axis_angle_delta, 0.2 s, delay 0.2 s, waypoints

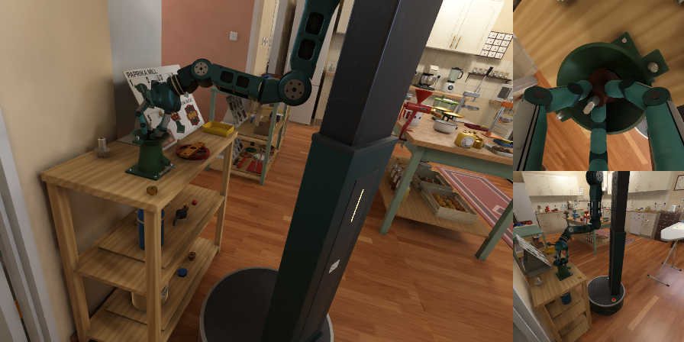R 382 294 128, 19 28 -94, -49 -80 -34, 17, tips 0 -17 152, 15 9 151, -14 8 151. Base. Camera -400 632 438, 62 -66 -43, -67 -73 15

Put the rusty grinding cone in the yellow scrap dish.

position: 0.0 0.0 5.3; rotation: 0.83 -0.53 -0.19 0.2; gripper: 0.2; thumb: 0.0 1.7 -1.0; index: -2.0 -1.3 -1.3; middle: 1.9 -1.2 -1.3
base: 0.0 0.0 0.0
